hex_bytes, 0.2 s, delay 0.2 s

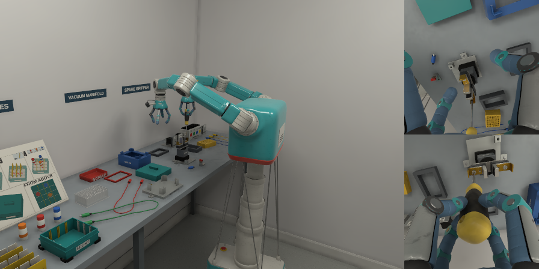R -76 399 1874, 0 100 1, -99 1 -12, 23, tips 0 -15 123, 20 0 122, 0 21 122, -18 0 122. L -228 420 1736, 0 100 0, -100 0 4, 60, tips 0 37 123, 95 0 110, 0 -36 123, -93 0 111. Base. Camera 1549, 1 27 96, 100 -4 0

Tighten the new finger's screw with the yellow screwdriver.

8127FD80380880DD8EF0D8008007F38008007F380080080080080080080080080080080080085D800800800800800800800800800800800800800800800
